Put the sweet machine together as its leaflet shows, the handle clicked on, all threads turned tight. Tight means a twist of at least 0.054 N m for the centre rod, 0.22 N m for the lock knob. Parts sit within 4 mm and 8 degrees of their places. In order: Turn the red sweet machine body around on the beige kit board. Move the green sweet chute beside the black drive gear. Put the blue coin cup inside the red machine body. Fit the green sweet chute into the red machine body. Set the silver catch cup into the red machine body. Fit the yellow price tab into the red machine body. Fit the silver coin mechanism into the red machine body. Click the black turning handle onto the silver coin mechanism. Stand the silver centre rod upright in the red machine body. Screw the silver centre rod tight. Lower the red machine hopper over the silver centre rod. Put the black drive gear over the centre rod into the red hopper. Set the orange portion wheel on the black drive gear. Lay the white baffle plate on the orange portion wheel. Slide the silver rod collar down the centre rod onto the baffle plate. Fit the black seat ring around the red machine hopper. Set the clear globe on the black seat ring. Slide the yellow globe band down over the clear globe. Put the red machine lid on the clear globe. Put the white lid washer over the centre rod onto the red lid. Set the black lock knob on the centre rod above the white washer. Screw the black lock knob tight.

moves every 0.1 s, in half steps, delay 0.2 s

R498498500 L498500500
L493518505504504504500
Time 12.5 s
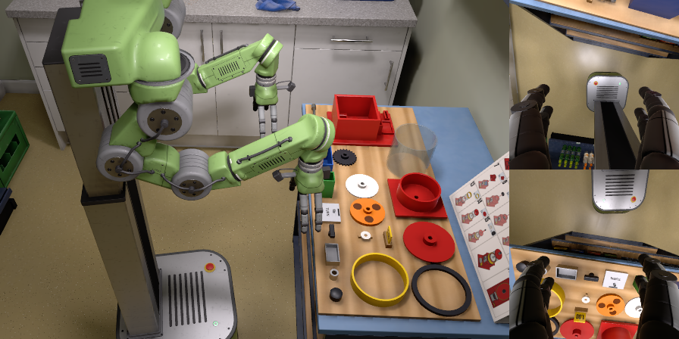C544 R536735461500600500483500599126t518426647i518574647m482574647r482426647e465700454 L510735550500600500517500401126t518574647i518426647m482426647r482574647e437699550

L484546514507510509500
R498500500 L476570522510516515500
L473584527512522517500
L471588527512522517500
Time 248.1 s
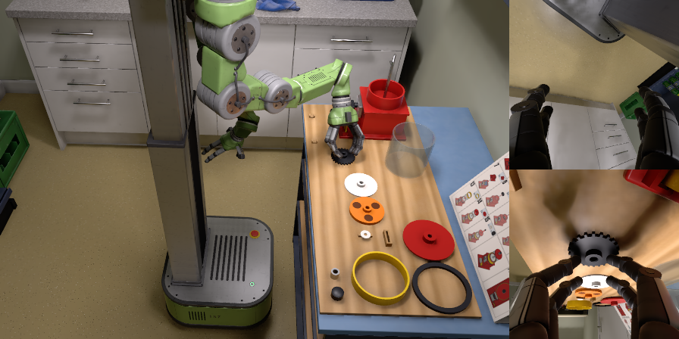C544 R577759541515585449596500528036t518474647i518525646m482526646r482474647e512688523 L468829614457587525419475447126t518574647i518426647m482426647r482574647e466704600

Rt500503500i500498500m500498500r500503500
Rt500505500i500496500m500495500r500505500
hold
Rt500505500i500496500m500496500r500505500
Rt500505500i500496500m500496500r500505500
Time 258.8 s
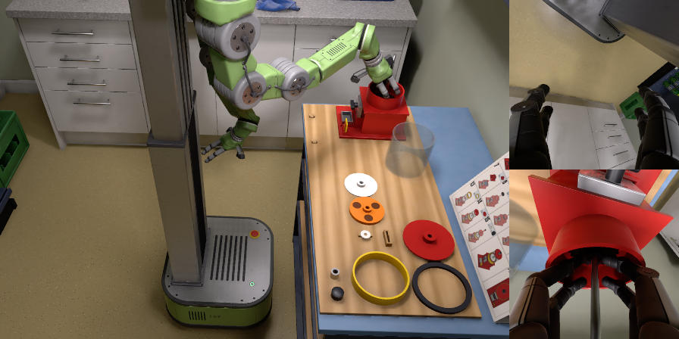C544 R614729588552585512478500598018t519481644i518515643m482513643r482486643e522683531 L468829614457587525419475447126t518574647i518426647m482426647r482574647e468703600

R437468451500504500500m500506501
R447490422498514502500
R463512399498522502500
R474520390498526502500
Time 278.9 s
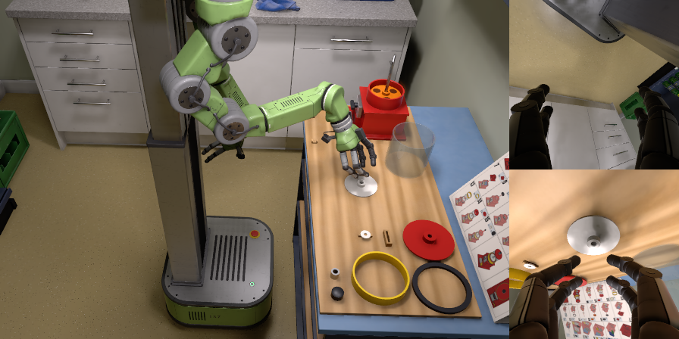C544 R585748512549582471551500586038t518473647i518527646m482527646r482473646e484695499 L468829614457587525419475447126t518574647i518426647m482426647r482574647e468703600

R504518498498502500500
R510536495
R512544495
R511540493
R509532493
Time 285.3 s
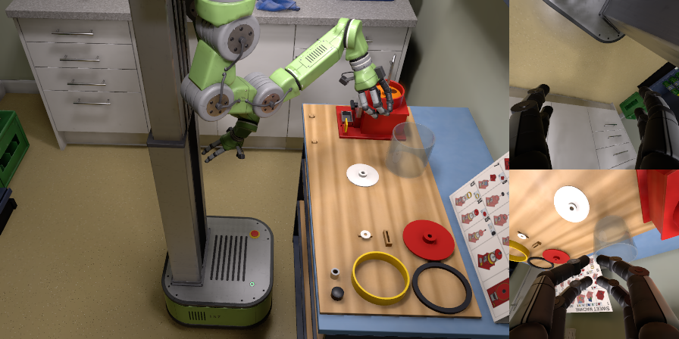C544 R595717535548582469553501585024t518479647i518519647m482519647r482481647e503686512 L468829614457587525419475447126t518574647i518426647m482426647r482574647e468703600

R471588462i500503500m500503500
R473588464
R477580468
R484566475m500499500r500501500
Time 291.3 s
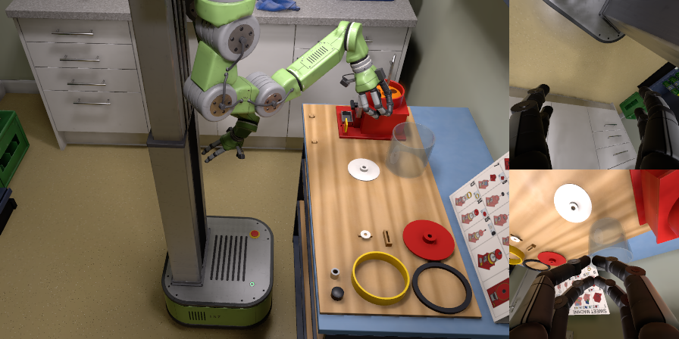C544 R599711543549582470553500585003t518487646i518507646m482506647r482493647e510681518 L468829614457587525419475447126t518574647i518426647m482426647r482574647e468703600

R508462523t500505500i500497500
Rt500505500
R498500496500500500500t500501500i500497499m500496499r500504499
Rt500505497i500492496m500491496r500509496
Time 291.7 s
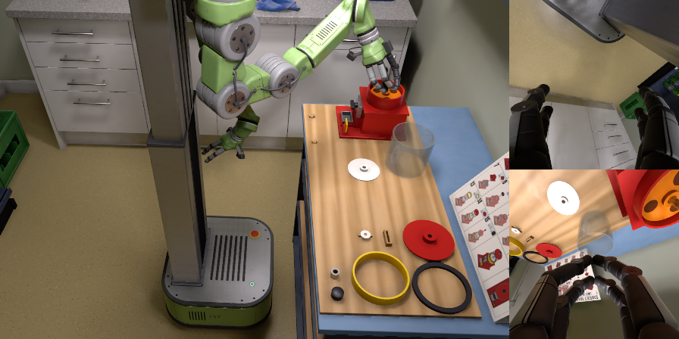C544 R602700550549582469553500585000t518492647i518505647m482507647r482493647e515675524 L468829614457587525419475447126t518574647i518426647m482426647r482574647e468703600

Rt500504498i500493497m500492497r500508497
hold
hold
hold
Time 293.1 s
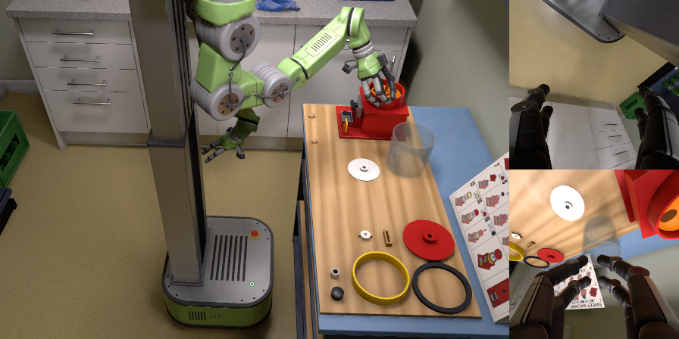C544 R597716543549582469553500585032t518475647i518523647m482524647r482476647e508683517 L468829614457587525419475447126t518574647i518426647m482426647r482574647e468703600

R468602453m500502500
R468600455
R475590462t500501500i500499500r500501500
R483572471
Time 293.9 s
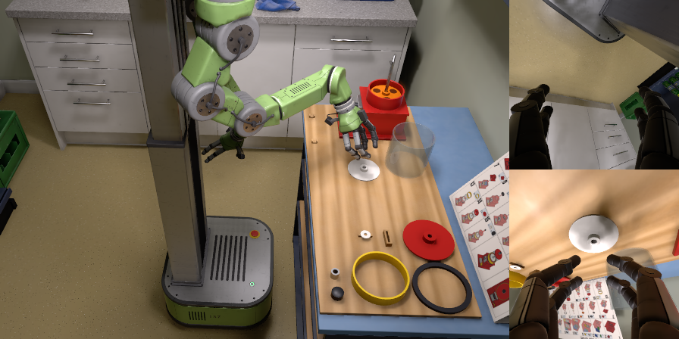C544 R589747529549582470553500585037t518473647i518527647m482528647r482473647e494694505 L468829614457587525419475447126t518574647i518426647m482426647r482574647e468703600

R502506498
R500504498
R500502498
R500502498
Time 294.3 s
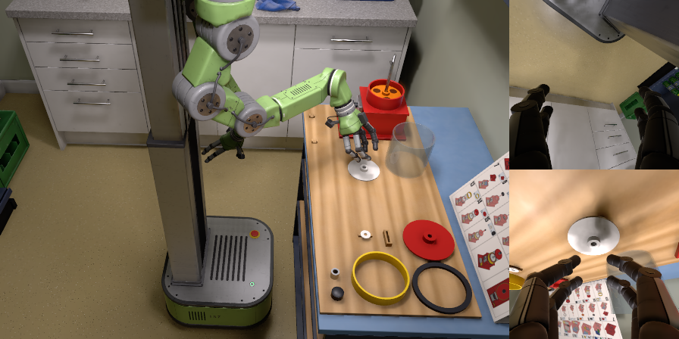C544 R589748529549582470553500585037t518473647i518527647m482528647r482473647e495694506 L468829614457587525419475447126t518574647i518426647m482426647r482574647e468703600

hold
R500500500
R500500500
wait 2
R506516497
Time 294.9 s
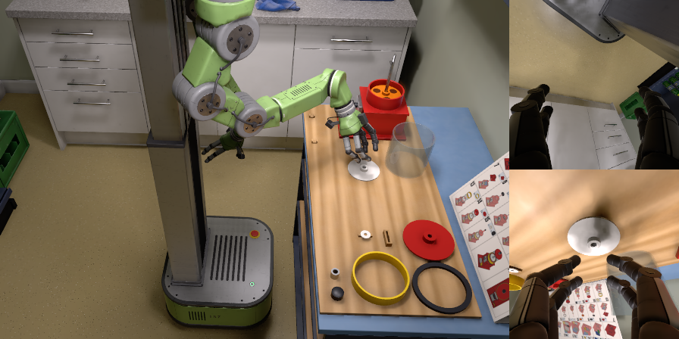C544 R590749529549582470552500585037t518473647i518527647m482528647r482473647e495695506 L468829614457587525419475447126t518574647i518426647m482426647r482574647e468703600

R510534495
R513544493
R511542493
R509534493
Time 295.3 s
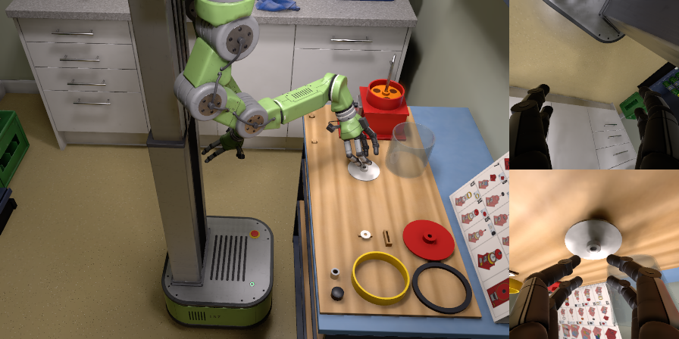C544 R591754528549582470553500585037t518473647i518527647m482528647r482473647e496696506 L468829614457587525419475447126t518574647i518426647m482426647r482574647e468703600

R506524495
R502512496
Ri500501500
hold
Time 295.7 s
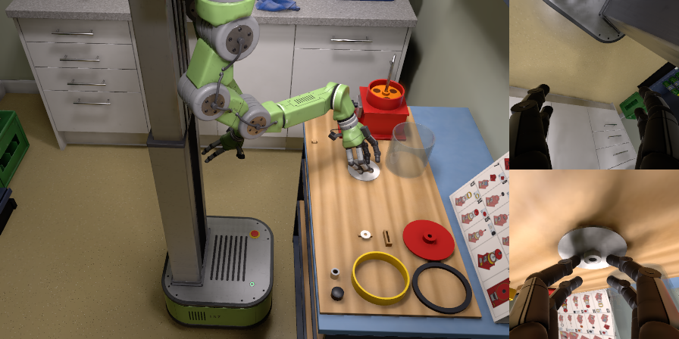C544 R593759528549582470553500585036t518473647i518526647m482528647r482473647e497697507 L468829614457587525419475447126t518574647i518426647m482426647r482574647e468703600

Rt500503500i500497500m500497500r500503500
Rt500506500i500495500m500495500r500505500
Rm500495500r500505500
Rt500506500i500495500m500495500r500505500
Rt500506500i500495500m500495500r500505500
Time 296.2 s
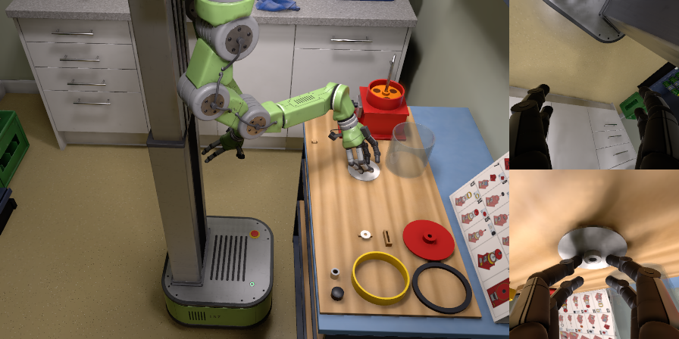C544 R593759528549582470553500585030t518478647i518524647m482524647r482477647e497697507 L468829614457587525419475447126t518574647i518426647m482426647r482574647e468703600

Rt500503500i500495500m500495500r500505500
Rt500500499i500495500m500495500r500505500
Ri500495500m500495500r500505500
Ri500495500m500495500r500505500
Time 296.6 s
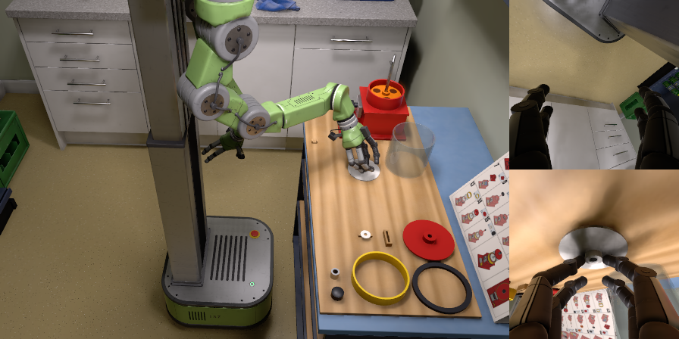C544 R593759527549582470552500585024t518480647i518520647m482518647r482482647e497697507 L468829614457587525419475447126t518574647i518426647m482426647r482574647e468703600

Ri500495500m500495500r500505500
Rt500501500i500499500m500495500r500505500
Rt500501500m500495500r500505500
Rm500495500r500505500
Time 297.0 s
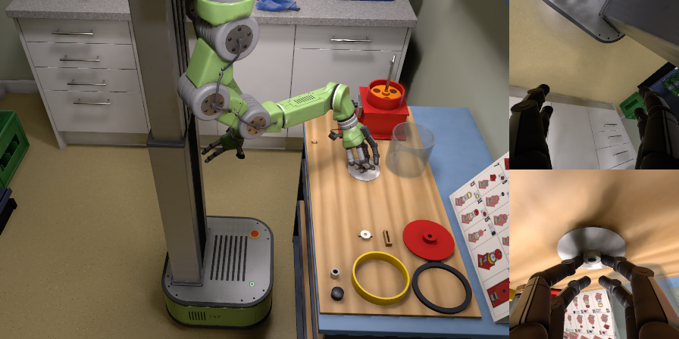C544 R593759528549582470552499585024t518478647i518518647m482513647r482488647e497697507 L468829614457587525419475447126t518574647i518426647m482426647r482574647e468703600

Rm500495500r500505500
Rm500494500r500505500
Rt500504499i500495499m500496498r500504498
Rt500509497i500487496m500489494r500511494
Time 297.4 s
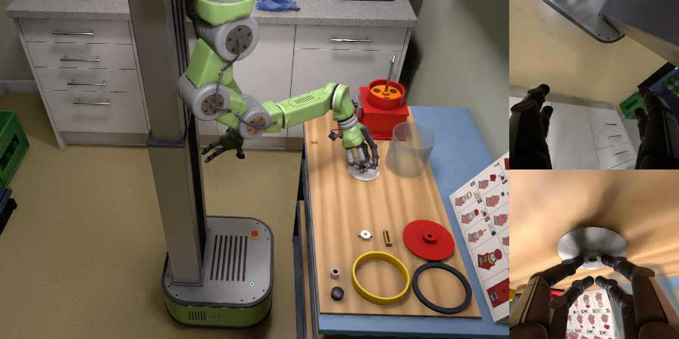C544 R593759528549582470553499585024t518478647i518518647m482507647r482493647e497697507 L468829614457587525419475447126t518574647i518426647m482426647r482574647e468703600

Rt500514495i500480492m500483490r500517490
Rt500514494i500480491m500482490r500518490
Rt500514495i500480492
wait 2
R498498498
R498492498
R500482498
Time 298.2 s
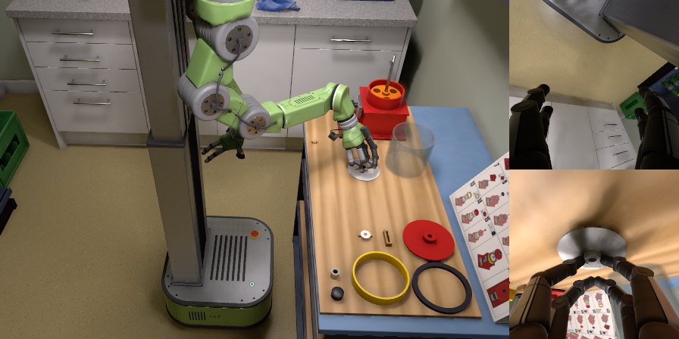C544 R593759528549582470553500585020t518480646i518516646m482506645r482495645e497697507 L468829614457587525419475447126t518574647i518426647m482426647r482574647e468703600

R500474498t501510497i500487495m500488494r500512494
R500470500t501506498i500492497m500493497r500507497
R498472500
R500480500t500507498
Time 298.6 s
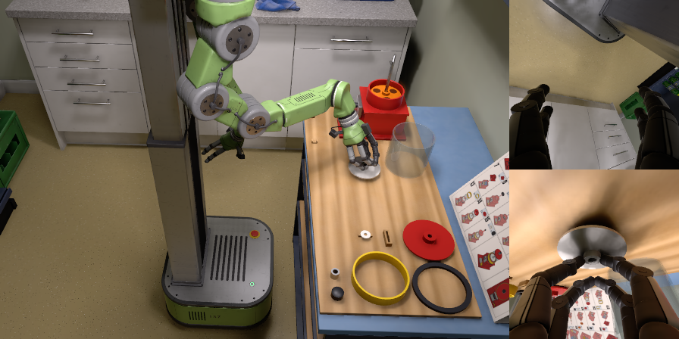C544 R593755527549582470552500585021t519480647i518516646m482506646r482495646e497696506 L468829614457587525419475447126t518574647i518426647m482426647r482574647e468703600

hold
hold
hold
R498478500
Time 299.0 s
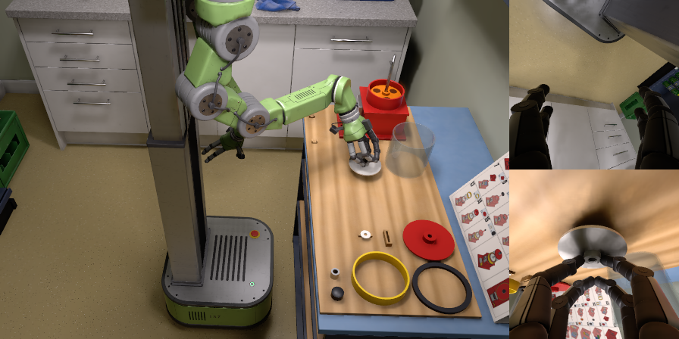C544 R593752527549582470552500585021t519480647i518517646m482506646r482494646e497696506 L468829614457587525419475447126t518574647i518426647m482426647r482574647e468703600

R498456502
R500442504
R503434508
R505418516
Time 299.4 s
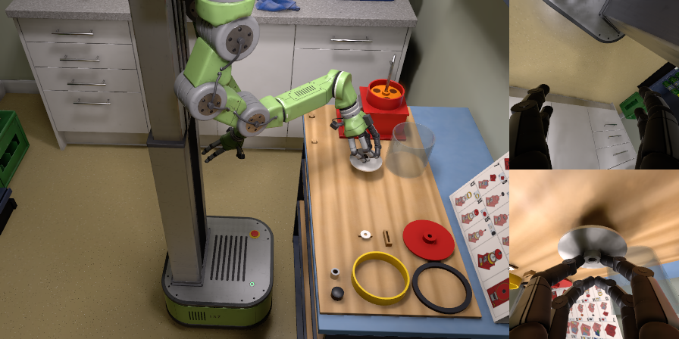C544 R593745528549582470552500585021t519480647i518517646m482506646r482494646e497694506 L468829614457587525419475447126t518574647i518426647m482426647r482574647e468703600

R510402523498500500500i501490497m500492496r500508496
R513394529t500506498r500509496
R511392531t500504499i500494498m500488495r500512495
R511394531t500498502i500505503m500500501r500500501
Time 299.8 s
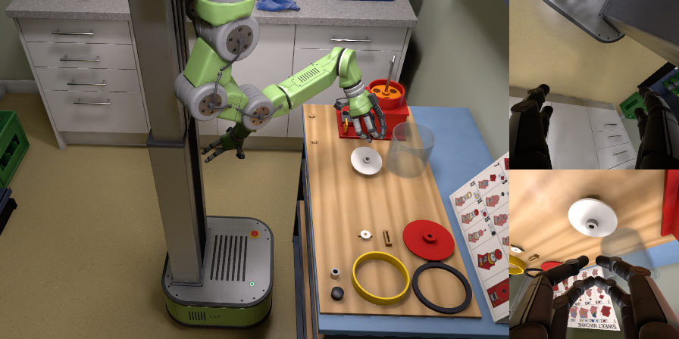C544 R595723533549582470552500585005t519486645i518507643m482506646r482495646e501688510 L468829614457587525419475447126t518574647i518426647m482426647r482574647e468703600

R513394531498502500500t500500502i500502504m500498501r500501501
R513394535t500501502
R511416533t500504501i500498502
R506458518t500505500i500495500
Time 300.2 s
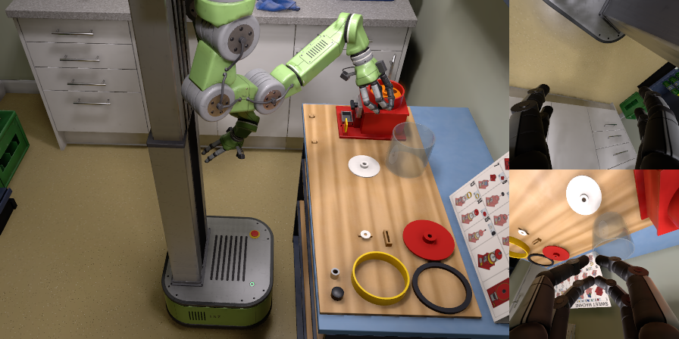C544 R598703539549581468553501585007t519487646i518510647m482507647r482493647e509679516 L468829614457587525419475447126t518574647i518426647m482426647r482574647e468703600

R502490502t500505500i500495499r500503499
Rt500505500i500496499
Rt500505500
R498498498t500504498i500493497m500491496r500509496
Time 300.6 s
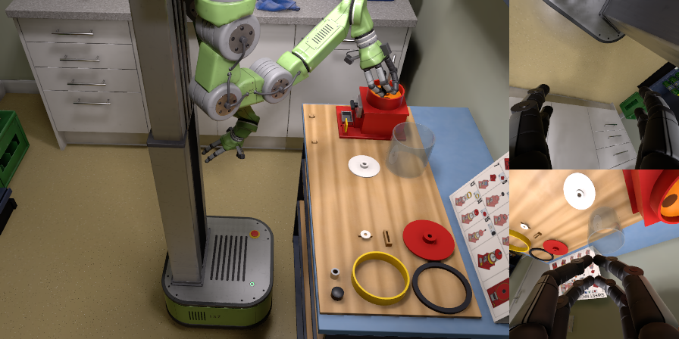C544 R599698542549581468553501585000t519492647i518506647m482507647r482493647e511676519 L468829614457587525419475447126t518574647i518426647m482426647r482574647e468703600

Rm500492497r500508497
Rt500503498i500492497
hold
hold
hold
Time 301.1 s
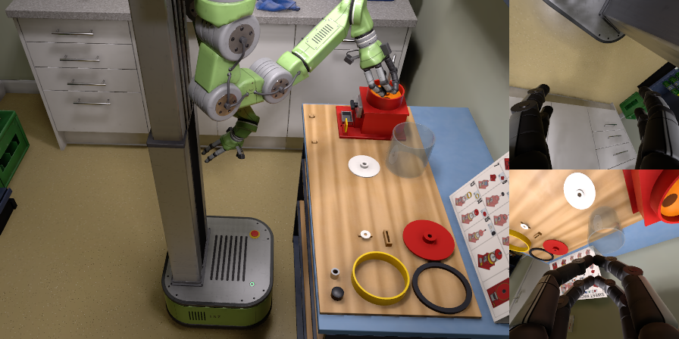C544 R599698542549581468553501585000t519493647i518505647m482506647r482494647e511676519 L468829614457587525419475447126t518574647i518426647m482426647r482574647e468703600

R490530495497500494500i500494498m500493497r500507497
R481564492495500490500t500500499i500498499m500497498r500502498
R473592488493500487500t500491500i500510500m500509499r500491499
R469602487490500483500t500482500i500520500m500519499r500481499
R467608487488498481500t500482500i500522500m500521500r500479500
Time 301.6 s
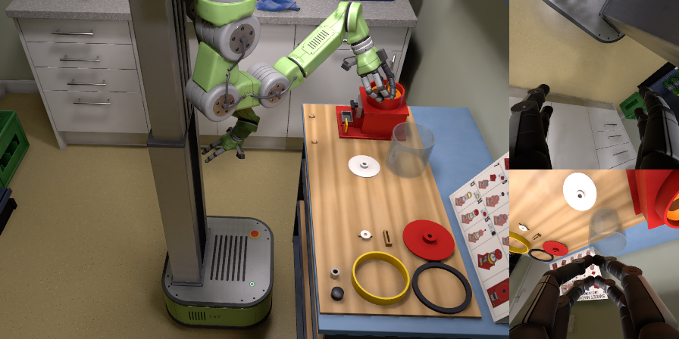C544 R596709541553577466553501585000t519490646i518506647m482507647r482493647e505683515 L468829614457587525419475447126t518574647i518426647m482426647r482574647e468703600

R469608487490498483500r500485500
R469610487490498483500
R471606487490500483500t500499500i500502500m500502500r500498500
R479590488493500489500
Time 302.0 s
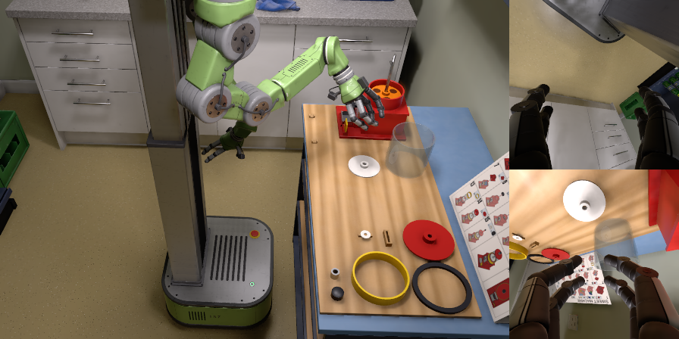C544 R590729538562568461553500585037t519473646i518526647m482526647r482474646e495693509 L468829614457587525419475447126t518574647i518426647m482426647r482574647e468703600

R489570489497500494500
R497542494
R502520496500498498500
R504508498
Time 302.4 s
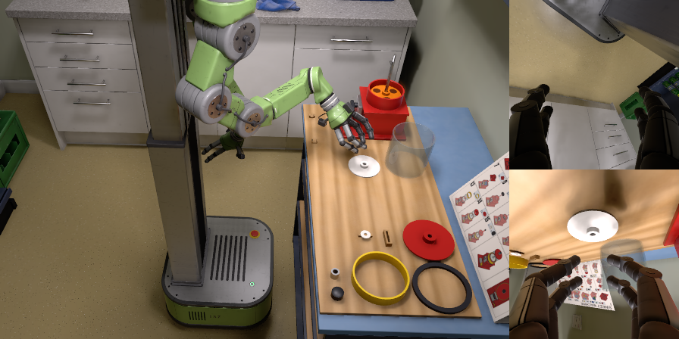C544 R587746536567562458553500585038t519473647i518527647m482527647r482473646e492697507 L468829614457587525419475447126t518574647i518426647m482426647r482574647e468703600

R502506496500500500500
R502504496
R502504498
R502504498
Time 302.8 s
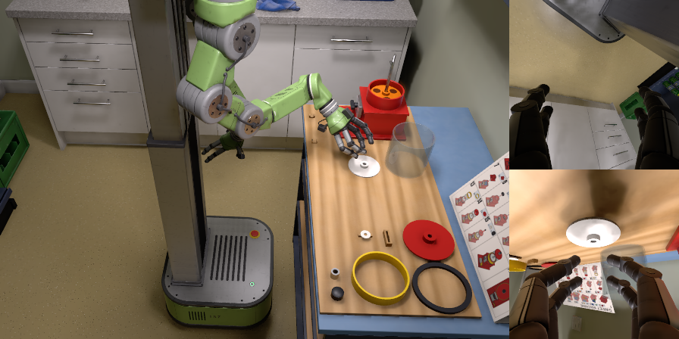C544 R587748535567561458552500585038t519473647i518527647m482527647r482473647e492697507 L468829614457587525419475447126t518574647i518426647m482426647r482574647e468703600

hold
hold
R500500500
hold
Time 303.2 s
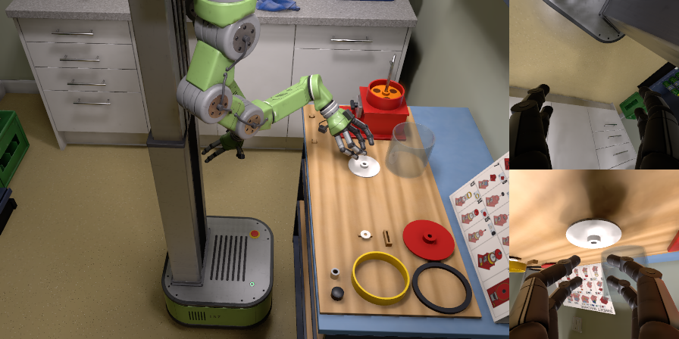C544 R588749535567561459552500585038t519473647i518527647m482527647r482473647e493697507 L468829614457587525419475447126t518574647i518426647m482426647r482574647e468703600

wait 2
R508516495
R515532491
R519538486
R517538488
R513532491
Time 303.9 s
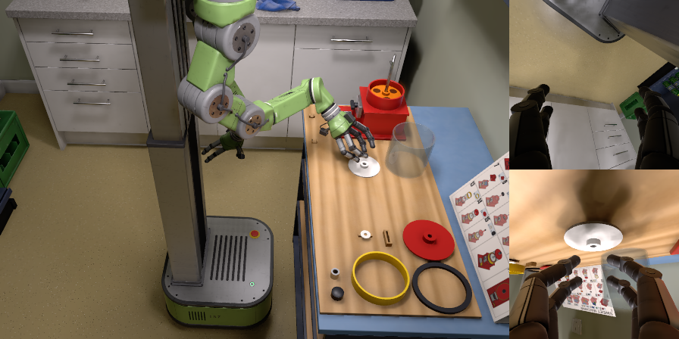C544 R590753534567561458553500585038t519473647i518527647m482527647r482473647e494699508 L468829614457587525419475447126t518574647i518426647m482426647r482574647e468703600

R509522493
R504510496
hold
Rt500503500i500498500m500497500r500503500
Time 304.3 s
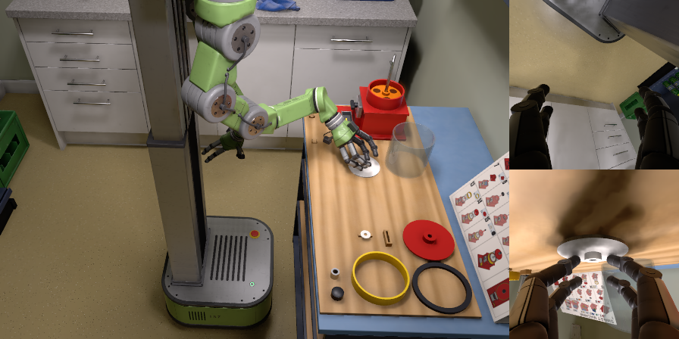C544 R593759532567561458553500585037t518473647i518526646m482527647r482473647e496700509 L468829614457587525419475447126t518574647i518426647m482426647r482574647e468703600

R500504496500500502500t500505500i500496500m500495500r500505500
Rm500495500
Rt500505500i500495500m500495500r500505500
R498504498t500505500m500495500r500505500
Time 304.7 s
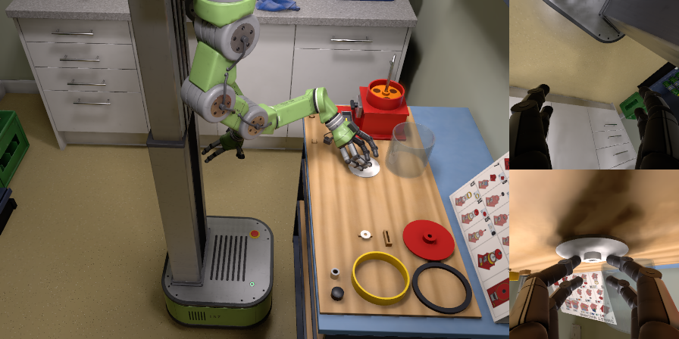C544 R593759532567561459553500585033t518476647i518525646m482524647r482476646e496699509 L468829614457587525419475447126t518574647i518426647m482426647r482574647e468703600

Rt500505500i500495500m500495500r500505500
Rt500500499i500495500m500495500r500505500
Rt500499500i500495500m500495500r500505500
Ri500495500m500495500r500505500
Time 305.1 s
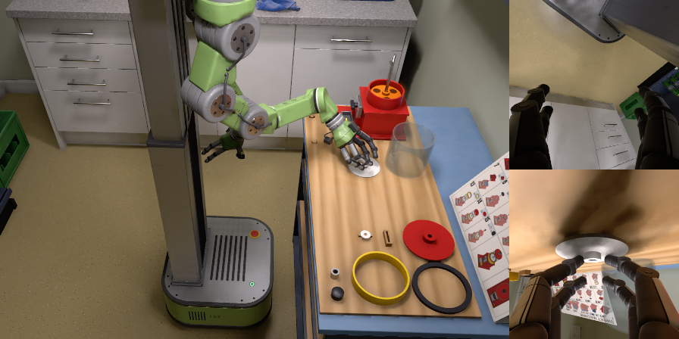C544 R593759532567561459553500585027t518479647i518522647m482519647r482481647e496699509 L468829614457587525419475447126t518574647i518426647m482426647r482574647e468703600

Ri500495500m500495500r500505500
Ri500495500m500494500r500505500
Ri500494500m500494500r500505500
Ri500494500m500494500r500505500
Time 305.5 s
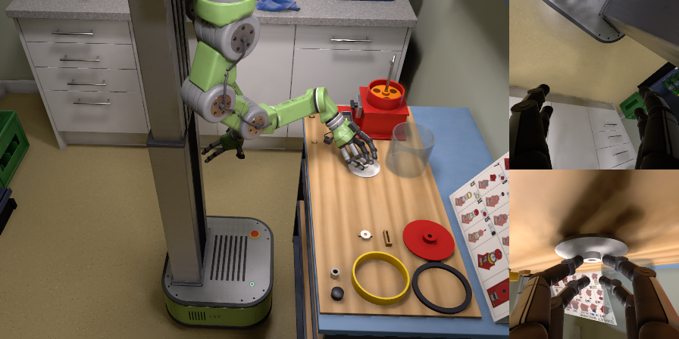C544 R593759532567561459553500585026t518477647i518519647m482513647r482487647e496699509 L468829614457587525419475447126t518574647i518426647m482426647r482574647e468703600

Ri500494500m500494500r500505500
Ri500498500m500495500r500505500
R498506496t500504499i500494498m500496498r500503499
Rt500510497i500487495m500490494r500510495
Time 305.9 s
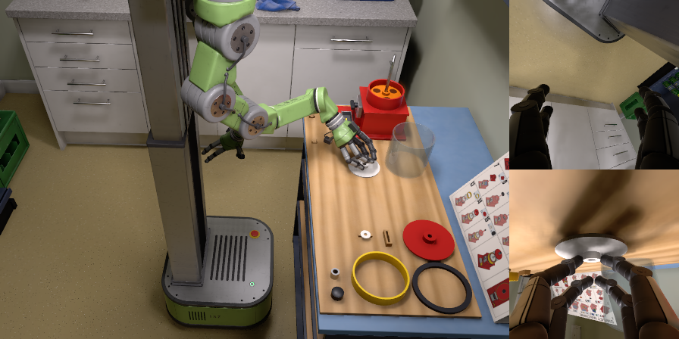C544 R593759532567561459552499585023t518477647i518516648m482507647r482492647e496699509 L468829614457587525419475447126t518574647i518426647m482426647r482574647e468703600

Rt500515495i500480491m500483490r500517491
Rt500515494i500478490m500482490r500518490
Rt500515494m500482490r500518490
Rt500514495
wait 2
R498502498
R498498498
R498494498
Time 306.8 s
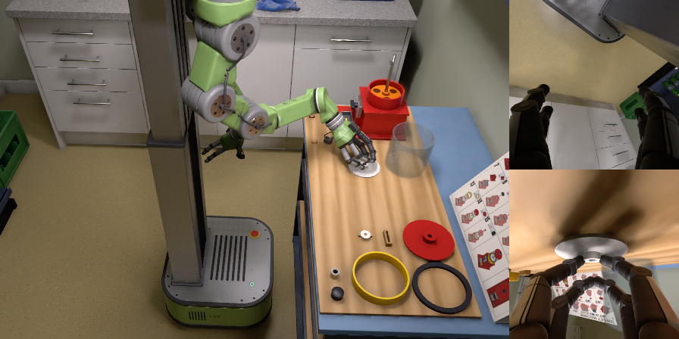C544 R593759532567561459553500585019t518480646i518515647m482505646r482494646e496699509 L468829614457587525419475447126t518574647i518426647m482426647r482574647e468703600

R498490498
R500488498t500510496i500485494m500488494r500512494
R500488500t500506498i500490497m500492497r500507497
R500488500
